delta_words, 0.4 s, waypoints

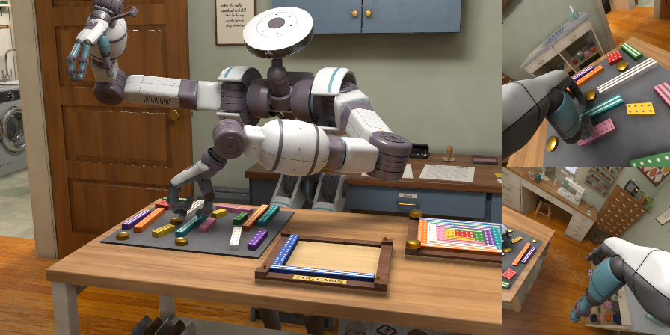R -488 124 1848, 0 100 0, -46 0 -89, 119, tips 21 -14 152, 30 130 154, 6 130 155. L -169 488 1518, -1 100 -1, 97 1 -24, 12, tips 24 -35 134, 26 -81 136, 9 -54 93. Base. Camera 1383, 0 23 97, 100 1 0

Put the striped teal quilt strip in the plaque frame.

R right 0t500500500 L right 1 down 13 near 1 close 1t500500500i500500500m500500500 B500500500
